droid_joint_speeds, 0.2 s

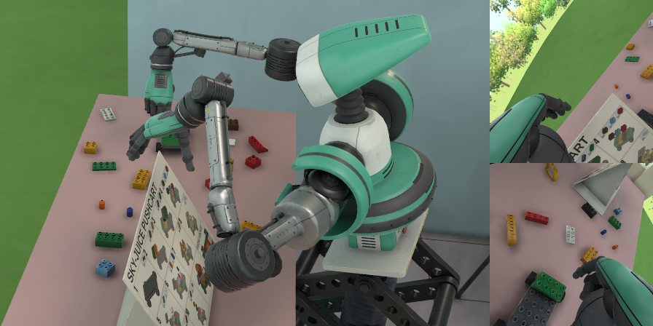R joints 105 26 -84 46 110 -95 -92, 644 -197 105, 9 -20 -97, -38 90 -22, 60, tips 15 -4 124, 15 98 125, 6 44 74, -10 40 66, -21 39 59. L joints 119 81 -59 130 92 -98 48, 416 269 322, 0 0 -100, -100 0 0, 96, tips 15 12 123, 21 -106 124, 4 -106 125, -12 -107 122, -28 -104 102. Torso joints 140. Base. Camera -177 1485 1251, 27 -78 -57, -92 -38 8

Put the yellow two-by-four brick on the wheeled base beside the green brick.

[-0.06, -0.13, -0.02, 0.24, 0.26, 0.30, 0.50, 0.38, 0.000, 0.000, 0.000, 0.000, 0.000, 0.000, 0.000, 0.000, 0.000, 0.000, 0.000, 0.000, 0.000, 0.000, 0.000, 0.00, -0.01, 0.00, 0.00, 0.00, 0.00, 0.01, 0.00, 0.000, 0.000, 0.000, 0.000, 0.000, 0.000, 0.000, 0.000, 0.000, 0.000, 0.000, 0.000, 0.000, 0.000, 0.000, 0.000, 0.000, 0.000, 0.00]
